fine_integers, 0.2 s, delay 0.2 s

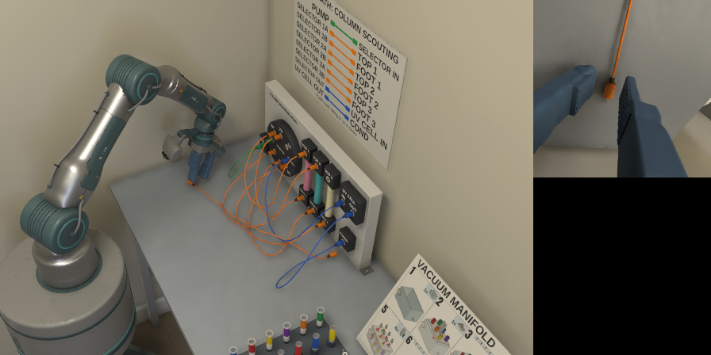R 522 161 44, -34 -3 -94, -94 -8 34, 30. Base. Camera -201 -1169 1451, 44 58 -69, 79 -61 0
52197,16130,4402,21104,-19368,-3441,3000,0,0,0

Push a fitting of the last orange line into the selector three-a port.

51595,16074,2030,20967,-19549,-3489,1784,-6,-2,1
